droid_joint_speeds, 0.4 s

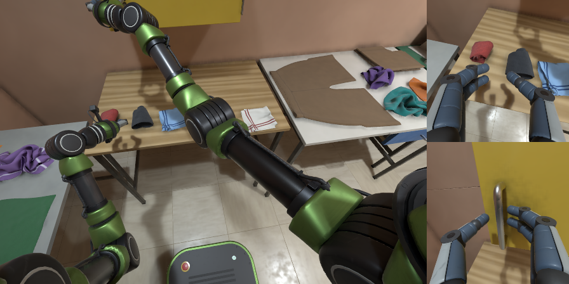R joints -28 70 47 48 -38 48, 888 230 1231, 97 26 0, 26 -97 0, 30, tips 0 -24 145, 12 24 146, -12 23 146. L joints 19 10 122 48 -85 77, 637 305 911, 81 13 -58, 16 -99 0, 30, tips 0 24 145, 12 -23 146, -12 -23 147. Torso joints 459. Base. Head -9 54. Camera 106 -9 1454, 57 -9 -82, -15 -99 0

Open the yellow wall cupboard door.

[0.00, 0.03, -0.07, 0.04, 0.02, -0.05, 0.77, 0.000, 0.002, 0.000, 0.000, -0.007, 0.000, 0.000, -0.002, -0.001, 0.00, 0.00, 0.00, 0.00, 0.00, 0.00, 0.76, 0.000, 0.000, 0.000, 0.000, 0.000, 0.000, 0.000, 0.000, 0.000, 0.000, 0.000, 0.000, 0.000, 0.00, 0.00]
